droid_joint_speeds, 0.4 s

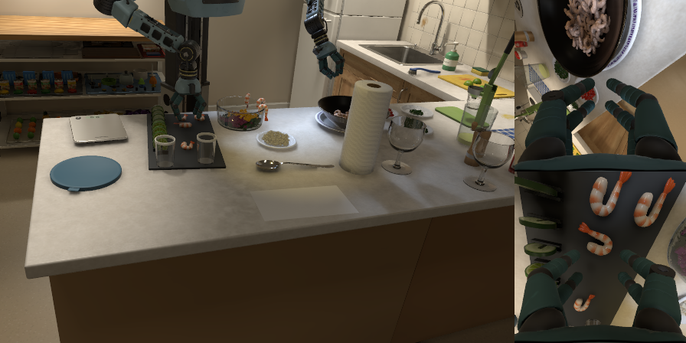R joints 40 77 -74 113 66 -64 -31, 357 -345 976, 0 0 -100, 32 95 0, 53, tips 19 -35 131, 19 35 131, -19 35 131, -19 -35 131. L joints 70 70 -96 118 34 -59 77, 511 307 1073, 57 12 -81, -80 -13 -58, 15, tips 19 16 131, 19 -15 131, -19 -16 131, -19 15 131. Torso joints 913. Base. Camera 1549 -1264 1570, -59 65 -47, 71 70 9

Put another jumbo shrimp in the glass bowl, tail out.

[-0.08, -0.14, -0.05, -0.19, -0.09, 0.12, 0.03, 0.52, 0.000, 0.000, 0.000, 0.000, 0.000, 0.000, 0.000, 0.000, 0.000, 0.000, 0.000, 0.000, 0.00, 0.00, 0.00, 0.00, 0.00, 0.00, 0.00, 0.87, 0.000, 0.000, 0.000, 0.000, 0.000, 0.000, 0.000, 0.000, 0.000, 0.000, 0.000, 0.000, 0.000, 0.000, 0.000, 0.000]
